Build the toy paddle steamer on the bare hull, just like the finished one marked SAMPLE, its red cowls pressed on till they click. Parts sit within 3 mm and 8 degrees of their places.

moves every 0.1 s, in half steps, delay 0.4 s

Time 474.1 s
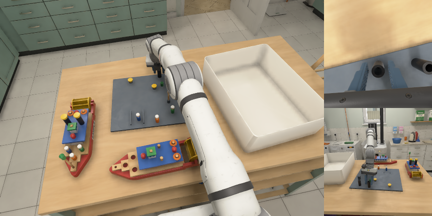C553 R489688457502596529600500494036e511604354

hold
hold
hold
hold
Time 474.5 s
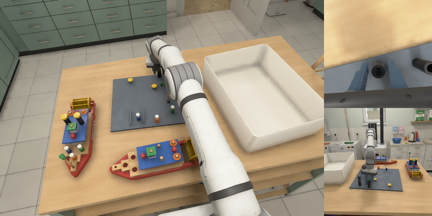C553 R488688457502596529600500494036e511605354

R502496499
R502480496
R502460490500502500500
R502440467500510500500
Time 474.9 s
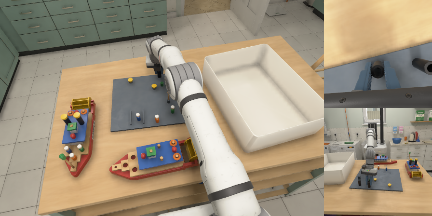C553 R488688457502596529600500494021e511605354

R502430439500520500500
R503432412500528500500
R507444396500534500500
R506460388500536500500
